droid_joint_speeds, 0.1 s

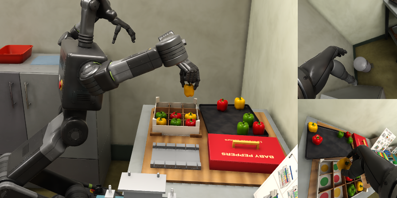R joints 129 32 -104 112 84 -106 126, 480 -164 971, 1 0 -100, 61 -80 1, 26, tips 15 19 125, 15 74 126, 7 45 63, -10 42 56, -22 42 51. L joints -44 80 102 123 96 -99 24, 324 433 1051, 0 0 -100, -100 0 0, 96, tips 15 12 123, 21 -106 124, 4 -106 125, -13 -107 122, -28 -104 102. Torso joints 184. Base. Camera -146 -1572 1517, 28 89 -37, 96 -29 1

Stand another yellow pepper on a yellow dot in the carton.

[0.57, -0.32, -0.46, 0.56, 0.79, 0.30, 1.12, 0.89, 0.000, 0.000, 0.000, 0.000, 0.000, 0.000, 0.000, 0.000, 0.000, 0.000, 0.000, 0.000, 0.000, 0.000, 0.000, -0.02, -0.02, -0.03, 0.02, -0.01, 0.03, 0.00, 0.00, 0.000, 0.000, 0.000, 0.000, 0.000, 0.000, 0.000, 0.000, 0.000, 0.000, 0.000, 0.000, 0.000, 0.000, 0.000, 0.009, 0.000, 0.000, 0.00]
